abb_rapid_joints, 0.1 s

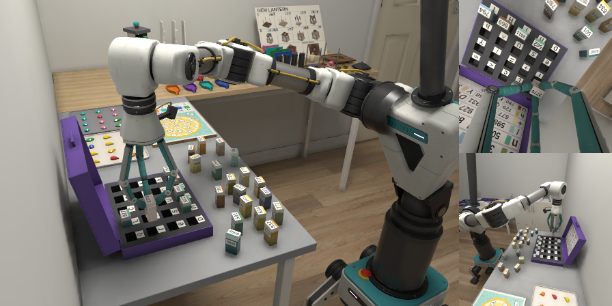R joints 128 21 -88 69 102 -103 -36, 782 -110 113, -1 0 -100, 7 100 0, 17, tips 0 -13 198, 13 7 199, -15 8 199. Torso joints 109. Base. Camera 947 534 594, -42 -76 -49, -88 47 3
MoveAbsJ [128.0,20.9,-87.7,69.1,102.2,-103.3,-36.2], vmax, fine, tool0;
g_MoveTo 17.4;
Set_thumb [0.0,-13.5,198.4];
Set_index [13.4,7.0,198.8];
Set_middle [-14.6,8.2,198.9];
Set_torso [108.6];
Set_base [0.0,0.0,0.0];

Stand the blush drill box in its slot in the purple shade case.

MoveAbsJ [127.7,21.2,-87.8,69.9,101.8,-102.7,-35.8], vmax, fine, tool0;
g_MoveTo 2.7;
Set_thumb [0.0,-5.7,196.2];
Set_index [0.5,1.0,193.9];
Set_middle [-0.9,1.8,194.0];
Set_base [0.0,-0.1,0.0];
